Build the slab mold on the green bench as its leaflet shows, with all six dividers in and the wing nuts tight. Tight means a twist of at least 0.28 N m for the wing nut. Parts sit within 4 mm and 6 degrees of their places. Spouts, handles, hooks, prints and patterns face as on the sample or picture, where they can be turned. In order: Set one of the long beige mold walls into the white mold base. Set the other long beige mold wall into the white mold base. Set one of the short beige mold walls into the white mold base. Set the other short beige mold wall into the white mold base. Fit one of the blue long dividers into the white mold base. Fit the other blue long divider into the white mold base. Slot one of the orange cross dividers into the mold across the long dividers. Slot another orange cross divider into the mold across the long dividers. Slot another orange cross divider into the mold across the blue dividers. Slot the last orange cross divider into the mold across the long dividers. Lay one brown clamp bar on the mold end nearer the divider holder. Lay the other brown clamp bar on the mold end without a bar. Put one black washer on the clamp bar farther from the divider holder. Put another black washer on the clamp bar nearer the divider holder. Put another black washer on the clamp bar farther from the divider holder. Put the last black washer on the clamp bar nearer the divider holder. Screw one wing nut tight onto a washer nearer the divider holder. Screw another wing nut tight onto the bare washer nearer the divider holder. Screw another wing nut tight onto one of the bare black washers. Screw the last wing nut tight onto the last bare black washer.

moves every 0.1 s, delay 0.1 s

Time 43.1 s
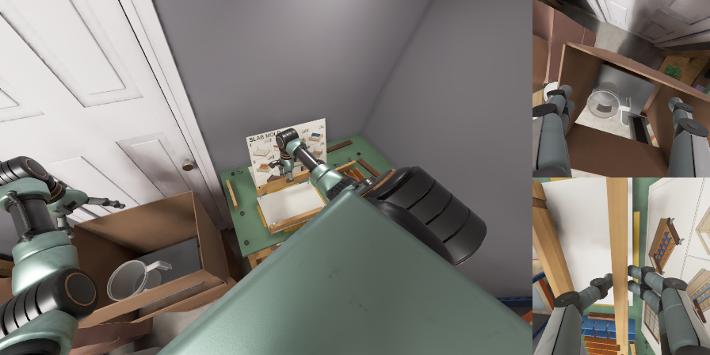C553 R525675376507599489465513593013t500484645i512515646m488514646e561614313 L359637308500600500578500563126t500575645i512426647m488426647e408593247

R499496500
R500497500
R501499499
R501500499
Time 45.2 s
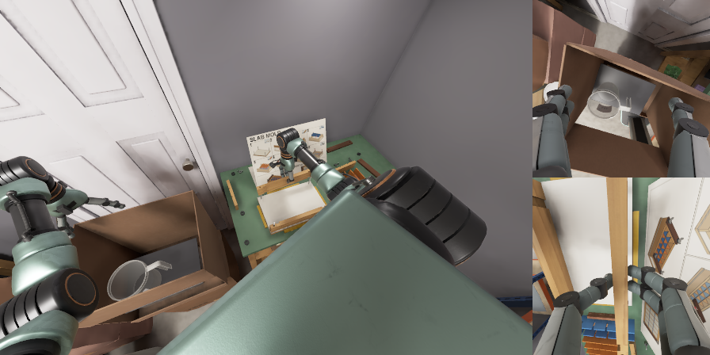C553 R526675376507599489465513593013t500484645i512515646m488514646e562614313 L359638308500600500578500563126t500575645i512426647m488426647e409593247

R500499498
R500500498
R500501498
hold
R500500499
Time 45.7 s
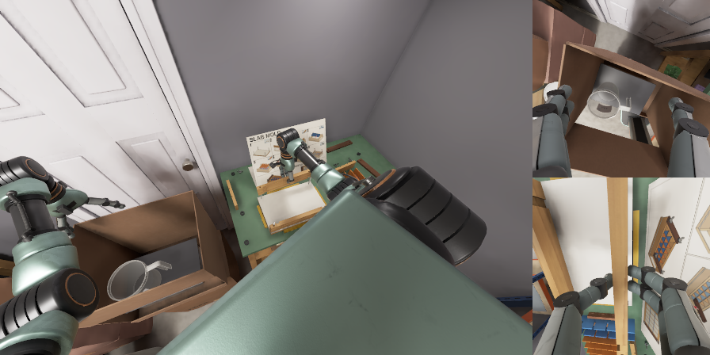C553 R526675376507599489465513593013t500484645i512515646m488514646e562614313 L359637308500600500578500563126t500575645i512426647m488426647e408593247

R501499497
R501498497
hold
R501497497
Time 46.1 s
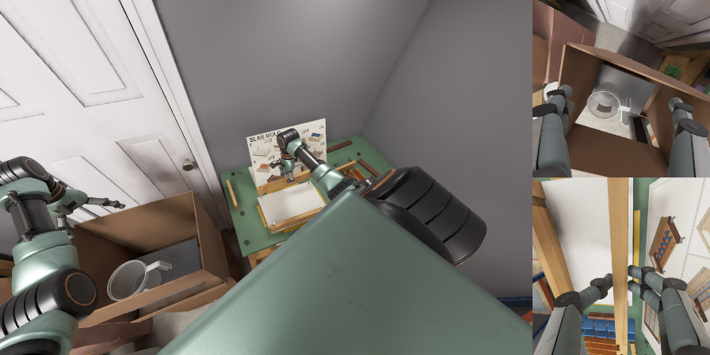C553 R526675376507599489465513593013t500484645i512515646m488514646e562614313 L359638308500600500578500563126t500575645i512426647m488426647e408593247

R501497496
R501498497
R500499498t500518492m500482491
R500500499
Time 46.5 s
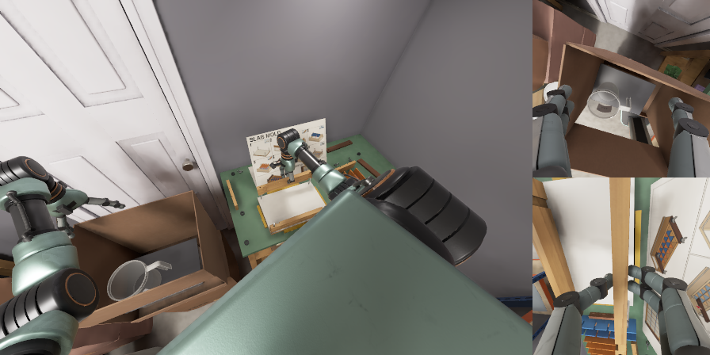C553 R526675375507599489466513593013t500484645i512515646m488514646e563614313 L359637308500600500578500563126t500575645i512426647m488426647e408593247

R500501499
hold
R499500500
R499499499
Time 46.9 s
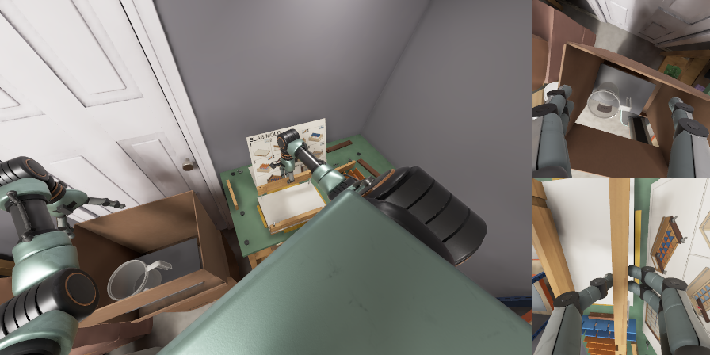C553 R526675375507599489466513593013t500484645i512515646m488514645e563614313 L359638308500600500578500563126t500575645i512426647m488426647e408593247

hold
R499498498
R498497497
R497497497
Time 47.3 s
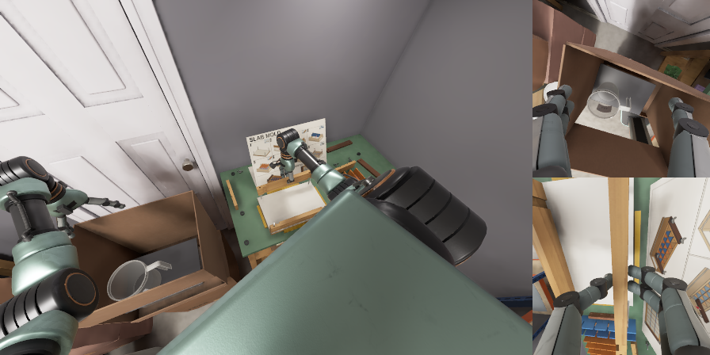C553 R526675375507599489465513593013t500484645i512515646m488514645e562614313 L359637308500600500578500563126t500575645i512426647m488426647e408593247

R498498498
R500499499
R501500499
hold
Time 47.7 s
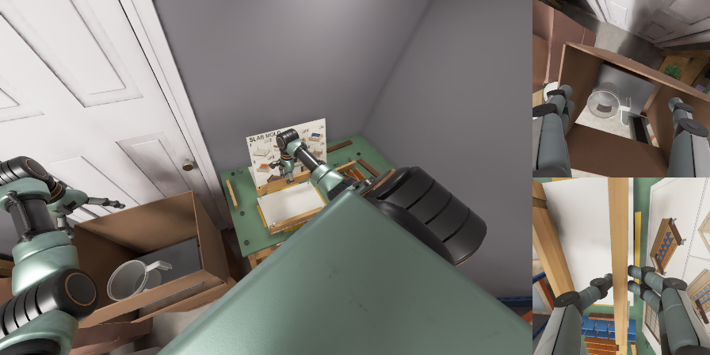C553 R525675375507599489465513593013t500484645i512515646m488514645e562614313 L359637308500600500578500563126t500575645i512426647m488426647e408593247

R501501499
R501502499
R500501499
R499500499
R500499498
R501500498
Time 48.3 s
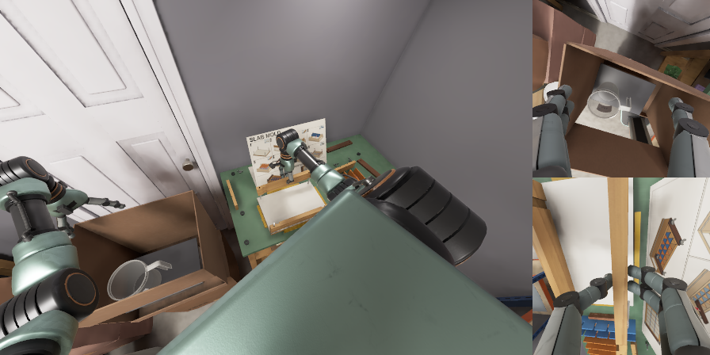C553 R525675375507599489465513593013t500484645i512515646m488514645e562614313 L359637308500600500578500563126t500575645i512426647m488426647e408593247

hold
hold
hold
R500499499
R498498499
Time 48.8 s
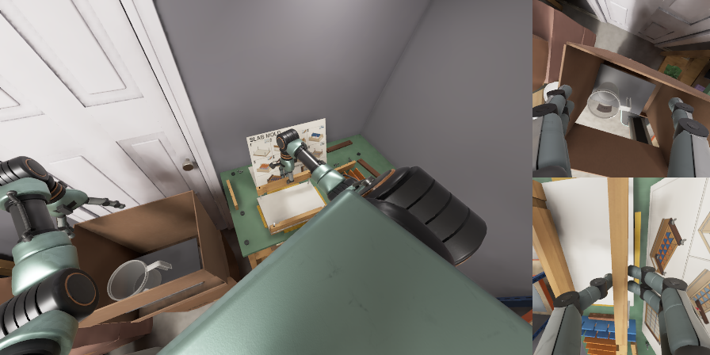C553 R525675375507599489465513593013t500484645i512515646m488514645e562614313 L359637308500600500578500563126t500575645i512426647m488426647e408593247

R498498500
R498498500
R498497499
R499497498
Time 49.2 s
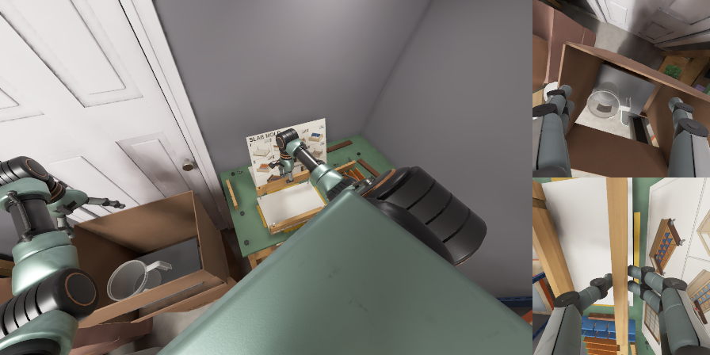C553 R525675375507599489465513593013t500484645i512515646m488514645e561614313 L359637308500600500578500563126t500575645i512426647m488426647e408593247

R500498498
R500499498
R500500498
hold
R500501499
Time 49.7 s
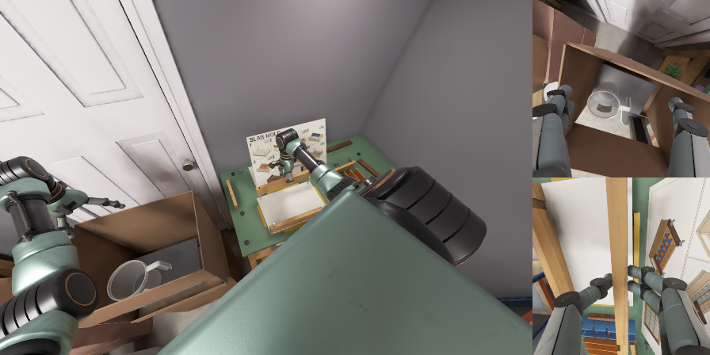C553 R525675375507599489465513593013t500484645i512515646m488514645e561615313 L359637308500600500578500563126t500575645i512426647m488426647e408593247

R499501499
R499499499
R499499500
R500499500
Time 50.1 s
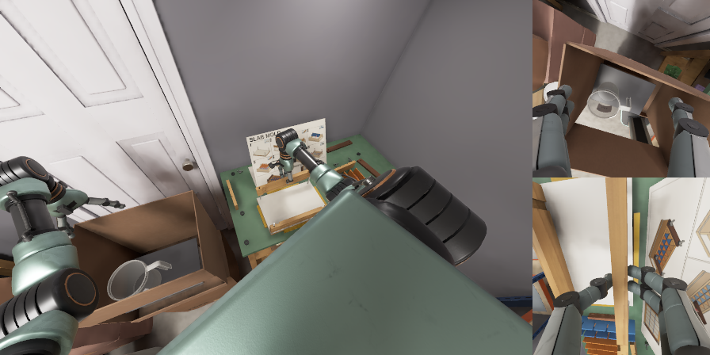C553 R525675376507599489465513593013t500484645i512515646m488514645e561615313 L359637308500600500578500563126t500575645i512426647m488426647e408593247

hold
R501500498
hold
R501501499
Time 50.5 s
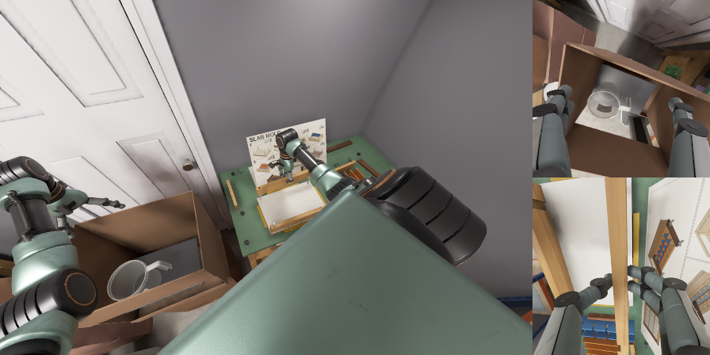C553 R525675376507599489465513593013t500484645i512514646m488514645e561614313 L359637308500600500578500563126t500575645i512426647m488426647e408593247

R500500499
R500499501
R501499499
hold
R502500498
